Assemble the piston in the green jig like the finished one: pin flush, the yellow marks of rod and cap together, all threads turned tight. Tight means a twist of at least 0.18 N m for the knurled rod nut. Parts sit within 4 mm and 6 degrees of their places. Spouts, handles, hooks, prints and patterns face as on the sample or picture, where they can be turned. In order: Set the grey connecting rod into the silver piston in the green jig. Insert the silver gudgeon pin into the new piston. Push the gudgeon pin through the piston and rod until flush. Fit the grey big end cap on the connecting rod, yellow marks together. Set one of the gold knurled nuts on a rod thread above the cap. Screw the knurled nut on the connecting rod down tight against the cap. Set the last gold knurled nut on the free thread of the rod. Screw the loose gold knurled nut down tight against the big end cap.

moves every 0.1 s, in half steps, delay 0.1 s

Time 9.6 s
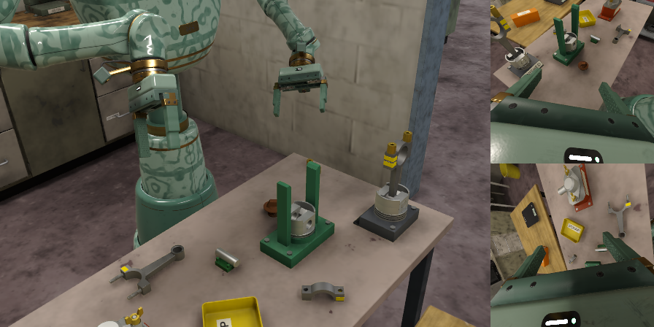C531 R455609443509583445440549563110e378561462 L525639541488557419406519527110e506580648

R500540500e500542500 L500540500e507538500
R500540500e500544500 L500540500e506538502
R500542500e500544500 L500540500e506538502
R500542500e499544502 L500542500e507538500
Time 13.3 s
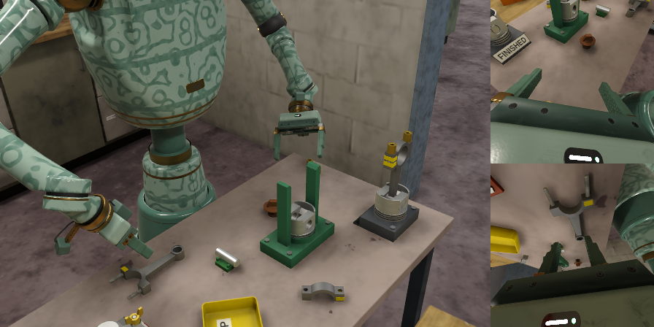C531 R438668446543583536431505572046e363588462 L525671541488557419406519527110e513610649

R503538511518494495500
R505536508507498497500
R503526507
R502514504
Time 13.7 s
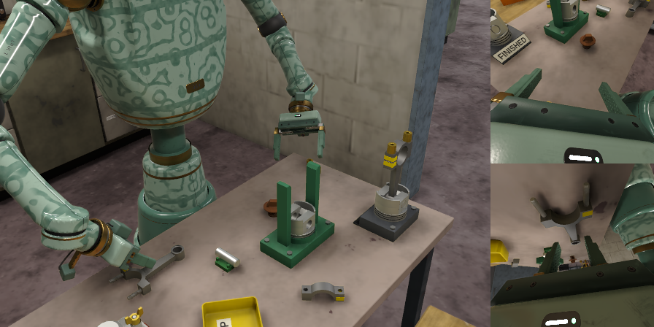C531 R439676448545576546429500570046e369595464 L525671541488557419406519527110e513610649

hold
R500502500
hold
hold
hold
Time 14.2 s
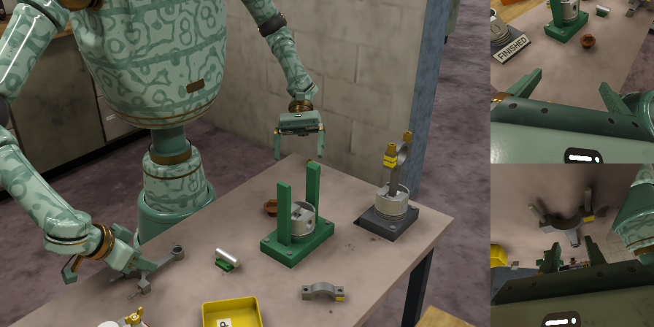C531 R439677449545576546429500570046e369595464 L525671541488557419406519527110e513610649

R504506505
R506516509
R510524511
R511526509498500499500
R511524509
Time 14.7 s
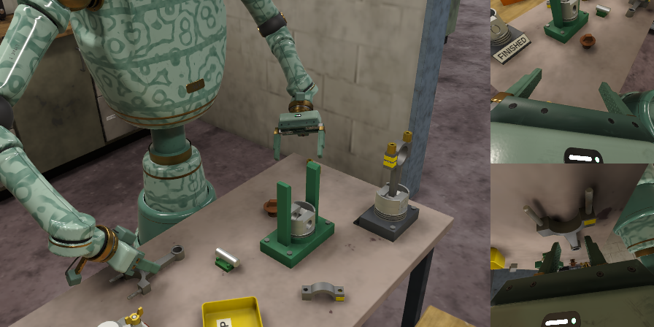C531 R440681450545576546429500570046e372599466 L525671541488557419406519527110e513610649

R507522507
R504516505
R501510503
hold
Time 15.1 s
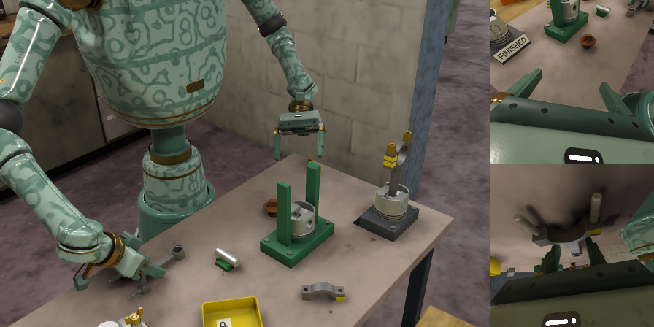C531 R442685451546576546429501570046e374601467 L525671541488557419406519527110e513610649

hold
hold
R500500500500500500474
hold
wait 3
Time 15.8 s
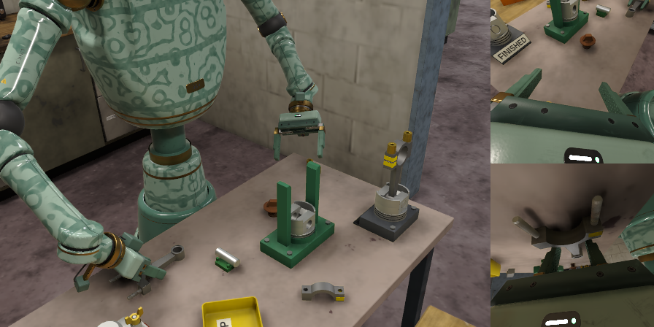C531 R442686452546576546429501570046e374601467 L525671541488557419406519527110e513610649

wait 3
R500500500500500500495
hold
R500492500
R500482500
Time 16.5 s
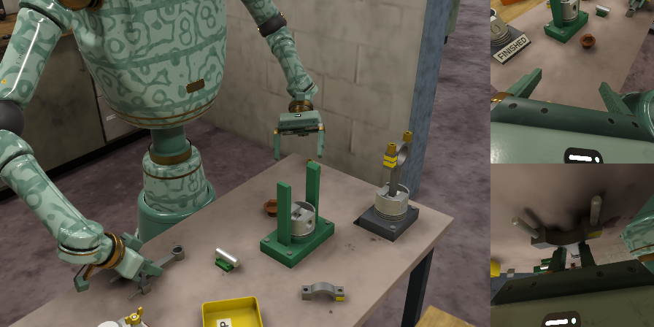C531 R442686452546576546429501570024e374601467 L525671541488557419406519527110e513610649

R504466500497498498500
R510452504489494495500
R519442507482490491500
R526442512475486487500
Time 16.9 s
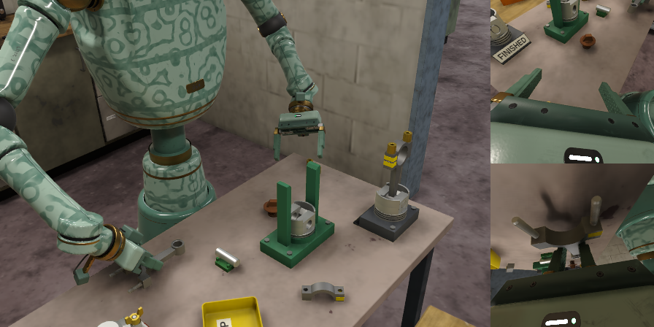C531 R443678452546578542427506568024e368596465 L525671541488557419406519527110e513610649

R532444513472482485500
R535450515471480486500
R540452518470482488500
R541456521470482488500
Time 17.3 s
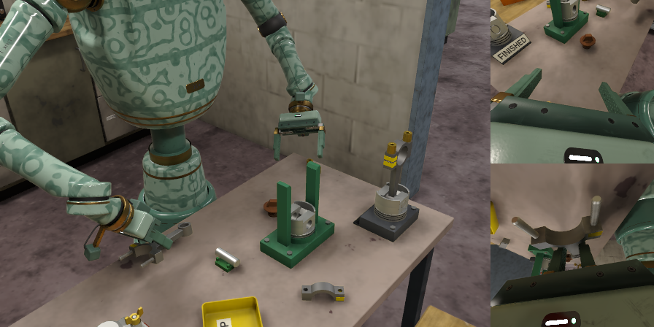C531 R451668455548582532420527554024e364591464 L525671541488557419406519527110e513610649

R543458522470480491500
R544460521470480491500
R545460522470480491500
R544462523469480492500
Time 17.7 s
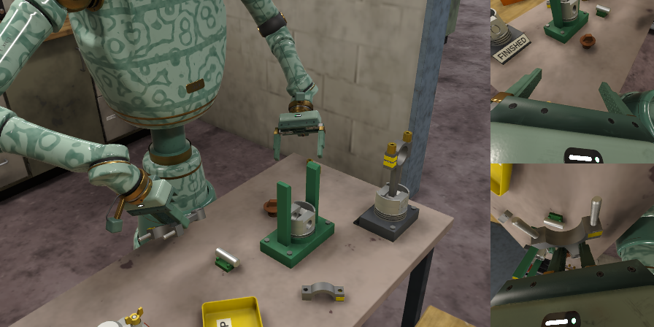C531 R459661459550584521416541536024e365591463 L525671541488557419406519527110e513610649

R547462523468480494500
R549464524468480494500
R548466521470480495500
R549466524469480497500
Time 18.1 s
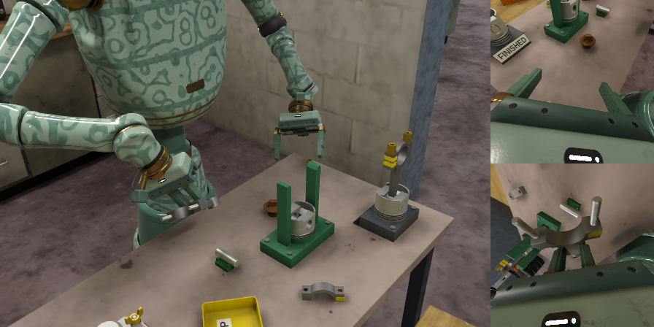C531 R470653465551586507414551509024e372595463 L525671541488557419406519527110e513610649

R549466524469480497500
R549468524468480499500
R550470522469480500500
R551470520468480501500
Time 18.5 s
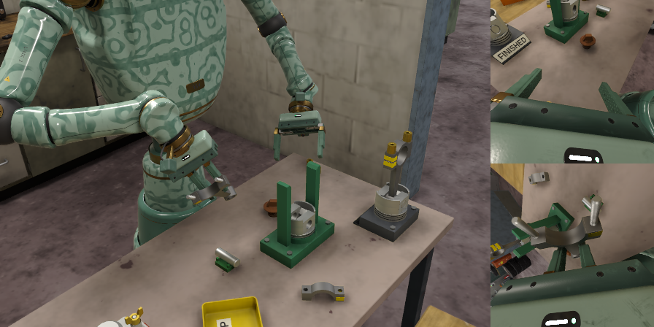C531 R481647469551586494415550484024e383601464 L525671541488557419406519527110e513610649

R551470520468480501500
R553472521470480502500
R553474521469480504500
R554476520468480506500
